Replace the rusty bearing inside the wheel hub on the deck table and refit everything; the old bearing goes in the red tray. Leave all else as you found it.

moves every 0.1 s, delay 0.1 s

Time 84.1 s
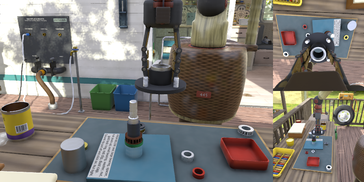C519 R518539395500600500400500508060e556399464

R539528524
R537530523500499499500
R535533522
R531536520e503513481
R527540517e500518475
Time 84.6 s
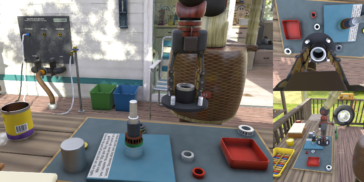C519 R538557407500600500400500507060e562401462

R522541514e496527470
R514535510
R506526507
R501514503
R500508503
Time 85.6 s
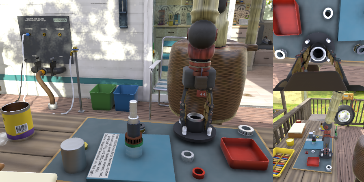C519 R548584413501600500400501507060e559416447

R500501501500500500512
R500499501
R500498501
hold
hold
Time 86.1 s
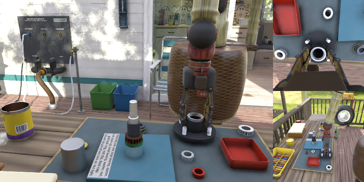C519 R548584413501600500400501507060e560416447

hold
hold
R500499503
hold
hold
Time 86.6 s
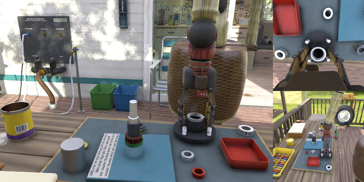C519 R548584413501600500400501507072e560416447

hold
hold
hold
R499499502
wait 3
R500494501
R500488501
R500477501
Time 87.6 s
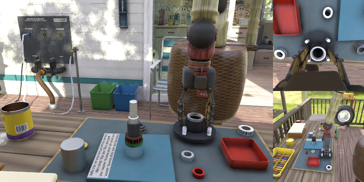C519 R548583414501600501400501507072e560415447

R498468500500500500476
R492459496
R485455493
R475456486
R468460482
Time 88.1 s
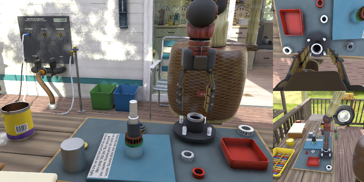C519 R545567412501600500400501507072e562404457

R463465478
R461469477
R459472477
R459475477
R458478475
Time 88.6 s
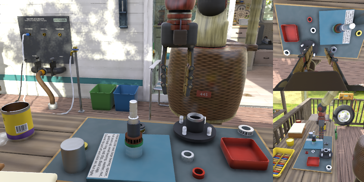C519 R526549400501600500400501507048e557400461

R457482475
R456487474
R458493475
R467505480
R478515487
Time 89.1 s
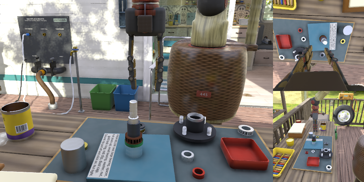C519 R504542386502600501400502507048e547406455

R490526495
R498531500
R502535502
R502535501
R501531501
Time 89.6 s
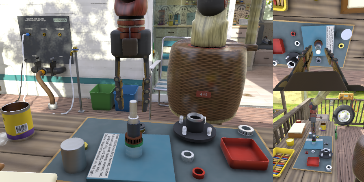C519 R498556382501600501400501507048e540416448

R501526501
R500517501
R501511501
R501505501
hold
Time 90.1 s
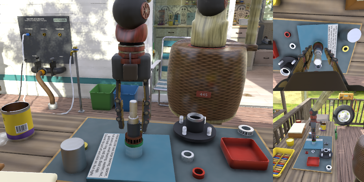C519 R498568382501600501400501507048e537423443

hold
R501498501500500500480
hold
hold
hold
hold
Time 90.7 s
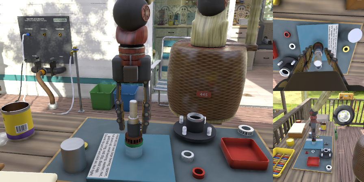C519 R498569382501600500400501507044e537423443

hold
hold
hold
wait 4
R502498500
hold
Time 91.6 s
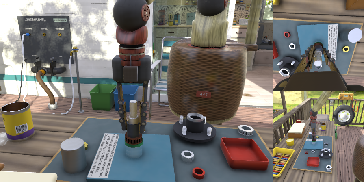C519 R498569382501600500400501507033e537423443

hold
hold
R501491501
R501482501
R500469501
R501461501
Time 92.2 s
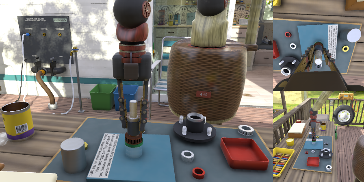C519 R498566382501600500400501507033e538421444

R501456501
R501457501
R501458501
R500461502
R497468508
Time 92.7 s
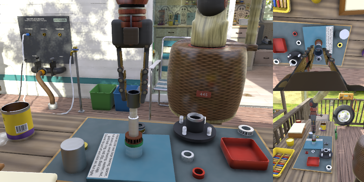C519 R498546383501600500400501507033e543410451

R494481518
R488497531
R484511542
R482523546
R483529544
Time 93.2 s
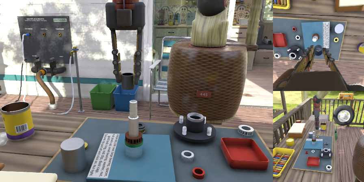C519 R493540394501600500400501507033e543405460

R485535540
R486539535
R489543531
R491546527
R493549522
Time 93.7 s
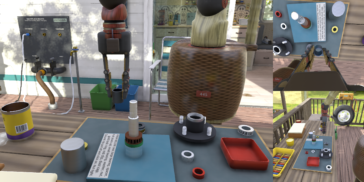C519 R485557412502600500400502507033e533411463

R495549516
R497541509
R500531504
R501519501
R501512501500500501500
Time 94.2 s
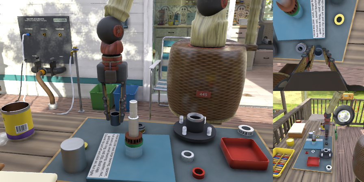C519 R482583421502600500400502507033e523424458

R501509501
R501508500
hold
hold
R501500500500500500511
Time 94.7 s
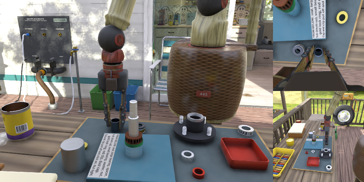C519 R482588421501600501400501507034e521428457

R501498500
hold
hold
hold
hold
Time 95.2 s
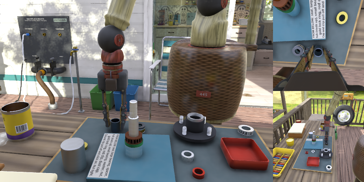C519 R482588421501600501400501507042e521428457

hold
hold
R501488501
R502475501500500500515
R502458499
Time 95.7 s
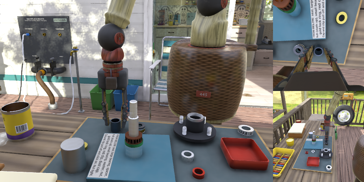C519 R482585421501600501400501507045e522427457

R504448496
R505443490
R507443484500500500500
R511447476
R514452468
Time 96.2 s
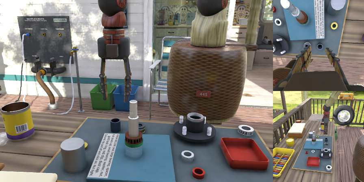C519 R484558416500600500400500507060e532411464

R518460461
R519468455
R521479450
R522490450
R519502458
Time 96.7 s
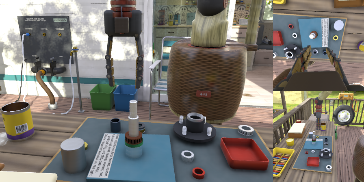C519 R493543393500600501400500507060e542406459

R514513470
R507527485
R502538496
R500546501
R500548502
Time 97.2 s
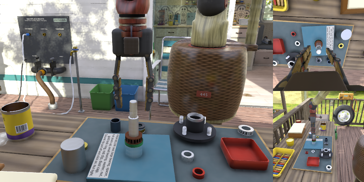C519 R498553382501600501400501507060e541415448

R500545502
R501538502
R501526501
R501514501
R501505501
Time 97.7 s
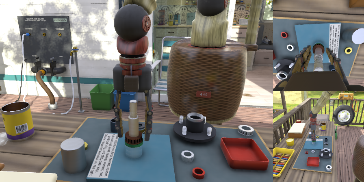C519 R498575382501600501400501507060e536427441

hold
hold
R501499501500500500476
hold
hold
hold
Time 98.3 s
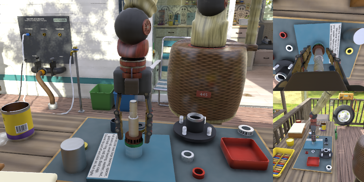C519 R498577382501600501400501507059e536428440

hold
hold
hold
R501498501
hold
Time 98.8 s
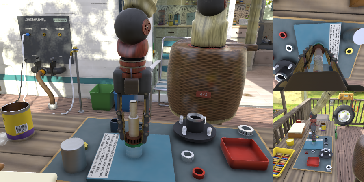C519 R498576382501600501400501507045e536428440

hold
R501494501
R501489501
R501484501
R501478501
R501472501
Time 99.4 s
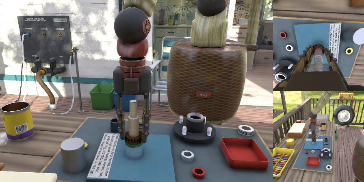C519 R498576382501600501400501507045e536427441

R501461501
R501455501
R501453501
R501462501
R501464501
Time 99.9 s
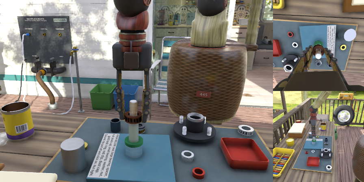C519 R498559382500600500400500507045e540417447

R500464499
R502467499
R508475500500496500500
R516484501500490500500
R528491500500485500500
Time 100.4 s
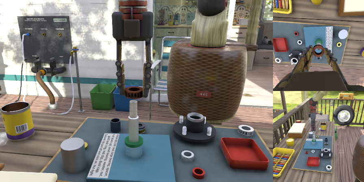C519 R499543382501600500400501505045e544409452

R538497499500483500500
R544502499500482500500
R546506500500482500500
R545509500500482499500
R544511499500482499500
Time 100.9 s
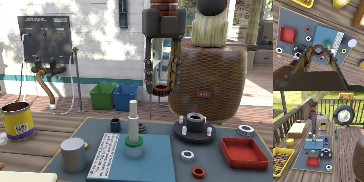C519 R518543382500600501403500475045e554405454

R543512499500482499500
R543513500499482499500
R543514500499482499500
R542515500500482500500
R541516499500481500500
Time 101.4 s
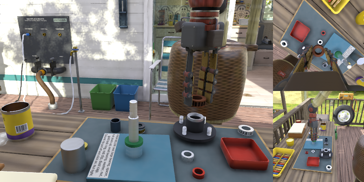C519 R538549382500600500415501448045e563405451

R541519500500481499500
R540520500499482499500
R538521500499482499500
R536524501500482499500
R533527501500482499500
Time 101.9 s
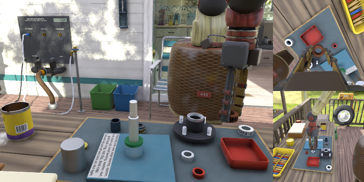C519 R562561381500600500439500421045e573409446

R527527500499482499500
R520526500499482500500
R511520501499484500500
R504512501500488499500
R500504501500493499500
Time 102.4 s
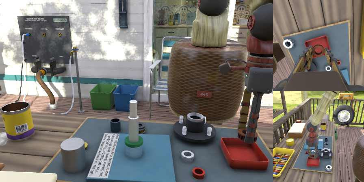C519 R575575381500600500468500405045e579418438

hold
R499498502
hold
hold
hold
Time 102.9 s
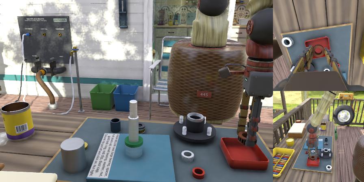C519 R575577381501600501474501404045e579419437

R499498501
R498498501
hold
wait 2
R497505503
R495513504
